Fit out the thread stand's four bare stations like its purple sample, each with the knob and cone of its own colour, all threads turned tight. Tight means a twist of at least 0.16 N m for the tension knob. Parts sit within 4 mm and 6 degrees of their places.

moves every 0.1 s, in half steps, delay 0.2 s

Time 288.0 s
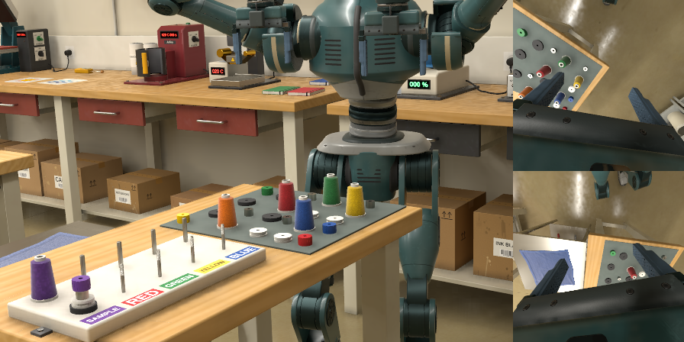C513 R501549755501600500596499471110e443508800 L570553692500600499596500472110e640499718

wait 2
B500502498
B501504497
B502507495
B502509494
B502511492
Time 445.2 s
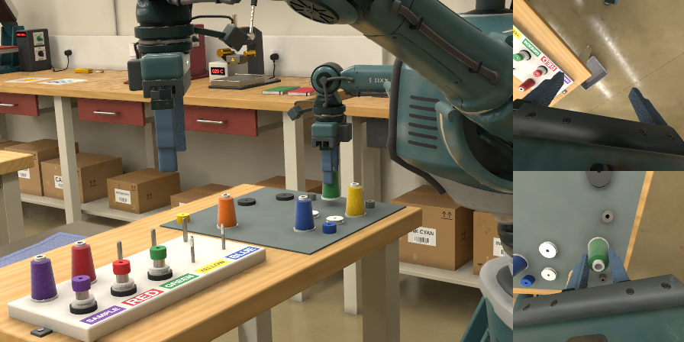C513 R535607689500600499536501593032e605554661 L471553502499600500501500400110e516499442

R445434442500476500500e463472520
R431466427499474498500
R424488419500474500500
R423500418500472500500
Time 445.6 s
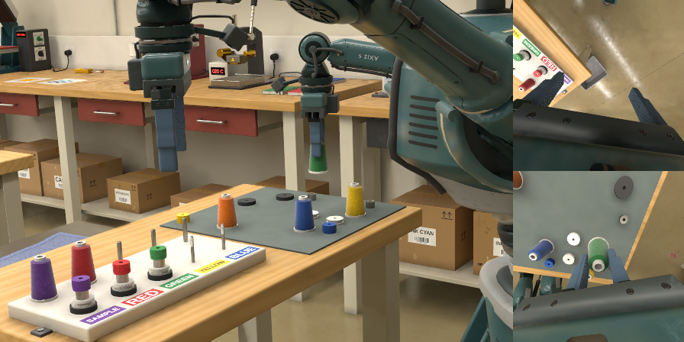C513 R527590680500600500522500598032e600549664 L471553502499600500501500400110e516499442

R423500418498472501500
R421500419498472501500
R421500419498474501500
R423500418500472500500
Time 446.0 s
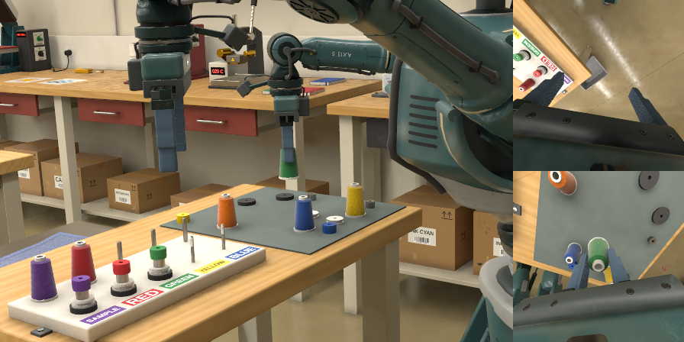C513 R510590664500600499502501600032e586545668 L471553502499600500501500400110e516499442

R422500416500472500500
R423500418498472501500
R423498418498474501500
R421498419498474501500e401474478
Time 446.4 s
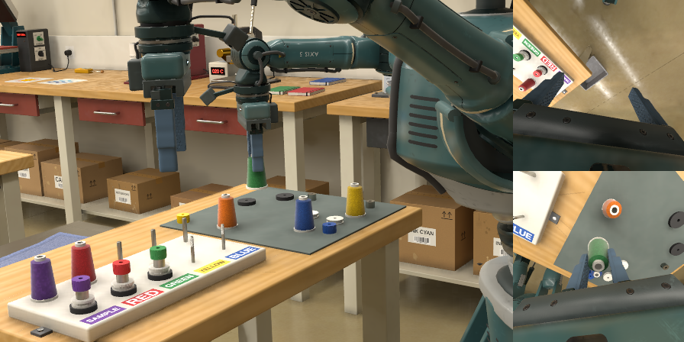C513 R494590646501600500482500598032e567540670 L471553502499600500501500400110e516499442

R421500419501472502500
R422498420501472502500
R425500417500472500500
R423500418498474501500
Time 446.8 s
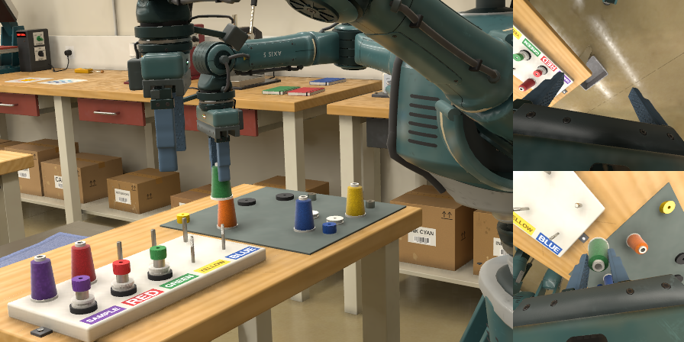C513 R477590629500600500463500593032e546535665 L471553502499600500501500400110e516499442

R423500418499474503500
R423498418501472502500e413484433
R424498419500472500500
R421498419500472500500
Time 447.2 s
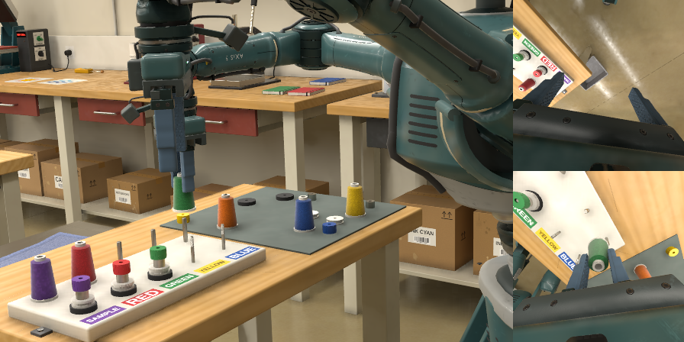C513 R461590612500600500446500584032e526533655 L471553502499600500501500400110e516499442

R424500419500472500500
R430502425499472503500
R439504436499474503500
R459512459501482502500
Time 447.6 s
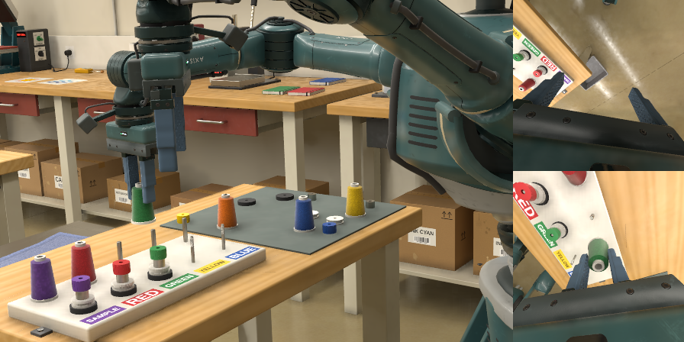C513 R445589595501600500430501571032e509531638 L471553502499600500501500400110e516499442

R479520480501488502500
hold
R498506501
hold
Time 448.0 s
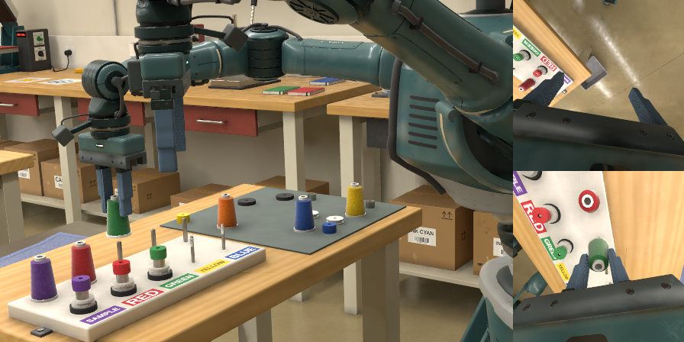C513 R438592588500600500421500562032e502533626 L471553502499600500501500400110e516499442

hold
R501506502
R499512503
R499512503
R500510500
